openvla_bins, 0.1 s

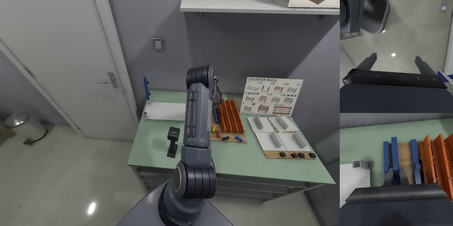R 271 -52 977, 5 12 99, 100 6 -6, 16. L -396 554 162, 0 66 75, -43 68 -60, 110. Base. Head -45 48. Camera 742, 0 -66 -75

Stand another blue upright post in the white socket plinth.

125 124 122 122 128 119 1 128 128 128 128 128 128 255 128 128 128 128 128
